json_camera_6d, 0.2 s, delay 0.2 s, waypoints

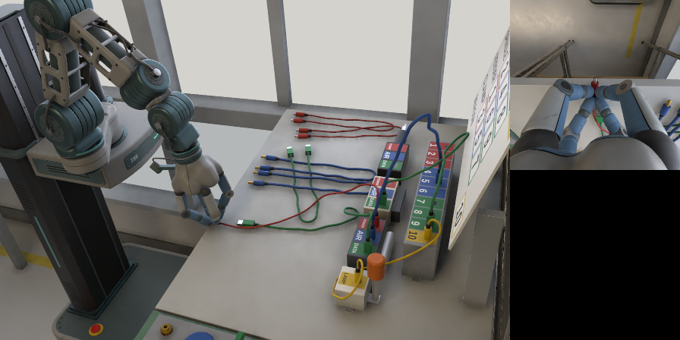R -93 102 1156, 27 81 52, 89 -42 19, 6, tips 0 -16 156, 14 0 155, 0 10 154, -11 0 154. Base. Camera 1634, -12 -80 -59
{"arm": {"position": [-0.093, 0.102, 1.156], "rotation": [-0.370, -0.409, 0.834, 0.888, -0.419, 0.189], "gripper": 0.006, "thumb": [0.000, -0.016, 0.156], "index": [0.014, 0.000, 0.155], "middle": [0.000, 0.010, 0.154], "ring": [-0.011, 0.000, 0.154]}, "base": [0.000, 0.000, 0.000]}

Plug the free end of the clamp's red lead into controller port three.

{"arm": {"position": [-0.097, 0.103, 1.161], "rotation": [-0.366, -0.418, 0.832, 0.892, -0.413, 0.184], "gripper": 0.000, "thumb": [0.000, -0.010, 0.153], "index": [0.005, 0.000, 0.150], "middle": [0.000, 0.003, 0.150], "ring": [-0.005, 0.000, 0.150]}, "base": [0.001, 0.000, 0.000]}
